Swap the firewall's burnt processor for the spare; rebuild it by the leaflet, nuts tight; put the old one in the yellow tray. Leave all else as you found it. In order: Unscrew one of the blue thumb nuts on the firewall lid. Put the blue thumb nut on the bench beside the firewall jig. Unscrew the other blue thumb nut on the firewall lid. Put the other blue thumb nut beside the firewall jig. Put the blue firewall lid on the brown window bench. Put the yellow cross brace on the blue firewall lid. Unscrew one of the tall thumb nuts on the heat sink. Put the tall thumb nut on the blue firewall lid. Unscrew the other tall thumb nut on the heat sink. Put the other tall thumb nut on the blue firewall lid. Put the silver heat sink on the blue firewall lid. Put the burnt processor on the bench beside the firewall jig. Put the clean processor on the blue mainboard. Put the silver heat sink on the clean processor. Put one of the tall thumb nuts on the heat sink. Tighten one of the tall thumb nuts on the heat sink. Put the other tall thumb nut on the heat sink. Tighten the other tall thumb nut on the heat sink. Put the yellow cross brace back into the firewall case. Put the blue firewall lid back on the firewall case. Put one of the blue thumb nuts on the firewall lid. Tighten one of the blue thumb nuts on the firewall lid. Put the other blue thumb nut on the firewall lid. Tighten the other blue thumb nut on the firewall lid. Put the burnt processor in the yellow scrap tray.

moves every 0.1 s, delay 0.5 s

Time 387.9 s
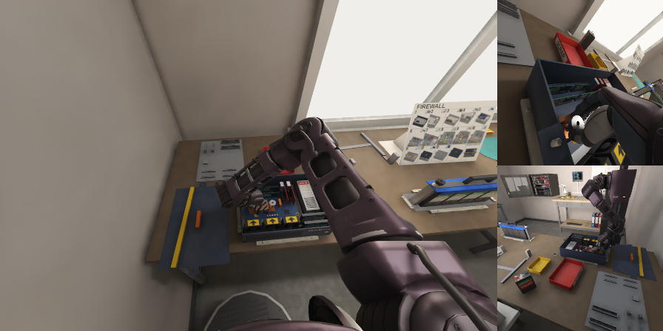C548 R505651333500600500577500563018t511522605i520552605m506554605r491536547l482535543e535562318 E488548

R499499498500451501500t501501500i500502500r500500501l500499503e556513494
R500499499500451501500r500498505e561517488
R500500499500451501500r500499504l500498505e560518483
R500499499500452501500t501501500l500500503e552513481
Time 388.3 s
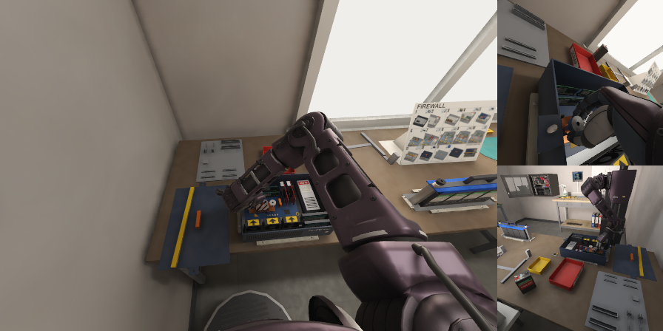C548 R505651333501600500547500589027t511518605i520557605m506558606r491536547l482535543e540557319 E488548

R500499499500451500500r500499503l500500502e540507483
R500499500501457501500l501500501e526502488
R499499501501475502500r500499503l500500501
Rl500500501
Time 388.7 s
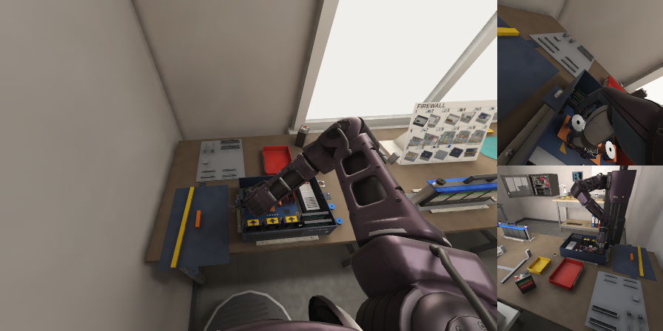C548 R504651332501600499477501597028t511518605i520559605m506560606r492535550l482534545e563563314 E488548

Rl500500501
hold
hold
R499500499t500504500i500497500m500497500l501499501
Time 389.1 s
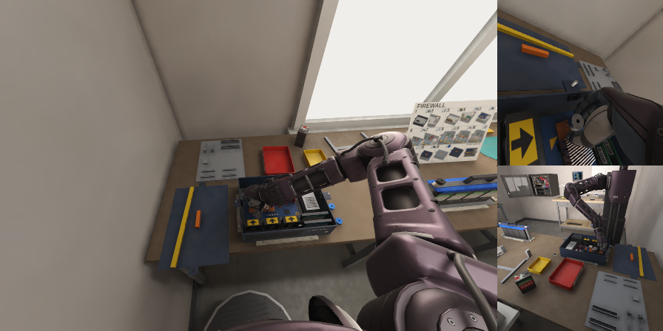C548 R504651332501600501424500565028t512519605i520559605m506560606r492533554l482533548e574564310 E488548

R499500498t500506500i500494500m500494500
Rt500506500m500494500
R499500499500501499500t501501500i500494500m500494500
Rt501505499i499497499m500498499
R499500499500504500500t501511497i499496499m499496498r500501499l500501499
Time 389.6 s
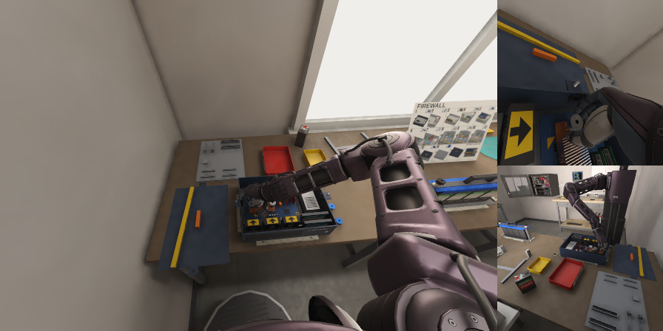C548 R504651333500600501422499563028t512519605i520559605m506560606r492533555l482533549e574564310 E488548

R500500499500520500500t502518495i498494498m499494497r500500497l500500498
R500500499500537500500i499493498m499493497
R499500499500546500500m500493497l501500498
R499500499500548500500i499492497r500500498l501501498e481525502
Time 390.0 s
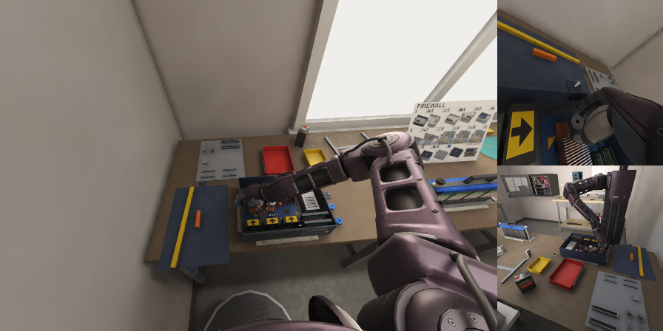C548 R504651333501600501423500563020t512521605i521554606m506554606r492533555l482532550e574564310 E488548

R499500500500544500500t503516495r500500498
R498500499500539499500r500500498l500500498e472508509
R497500498500539500500e450476523
R498500499500542499500r500500498l500500498e431454528
